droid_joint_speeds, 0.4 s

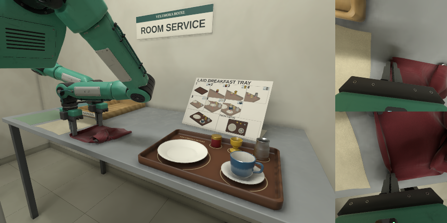R joints 47 2 -102 101 -134 88 -75, 282 121 18, 0 0 -100, 0 -100 0, 2. L joints 56 35 -97 108 -125 75 79, 435 125 20, 0 1 -100, 0 -100 -1, 7. Torso joints 788. Base. Camera -176 -677 335, 84 49 -25, 51 -86 0

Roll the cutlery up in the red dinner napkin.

[0.07, 0.15, 0.11, 0.34, 0.03, 0.09, 0.08, 1.00, 0.13, -0.12, 0.06, 0.12, 0.11, 0.30, 0.15, 0.93, 0.000, 0.000, 0.000, 0.000]
